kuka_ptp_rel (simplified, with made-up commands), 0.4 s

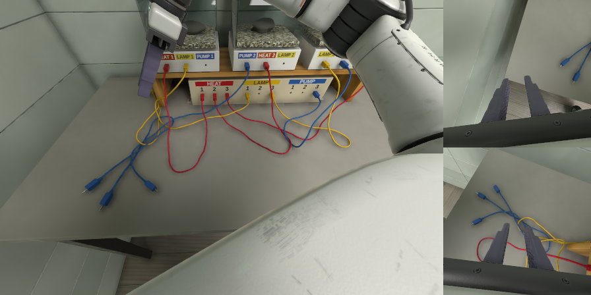R joints 103 30 -81 81 113 -78 -26, 534 -29 212, 10 52 -85, 98 -19 0, 31. L joints 149 79 -118 118 99 -94 37, 416 380 215, 38 0 -93, 0 -100 0, 30. Torso joints 388. Base. Head -27 51. Camera 138 -34 415, 56 -29 -78, -45 -89 0

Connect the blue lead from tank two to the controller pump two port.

R: PTP_REL {A1 -2.44, A2 -4.61, A3 2.48, A4 -5.25, A5 3.36, A6 -7.16, A7 -15.54}
